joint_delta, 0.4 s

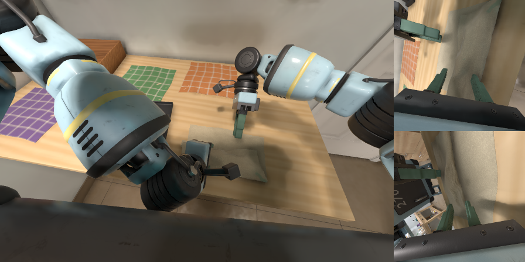R joints 117 19 -94 70 126 -108 -29, 467 -101 60, -71 6 -70, 70 -6 -71, 28. L joints 142 8 -120 139 40 -73 46, 386 -11 45, 60 -29 -75, -77 8 -64, 57. Torso joints 338. Base. Head 5 55. Camera 208 6 428, 57 5 -82, 9 -100 0

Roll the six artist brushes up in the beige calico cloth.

R506481500454460507465494 L541512550427736604374514 T502
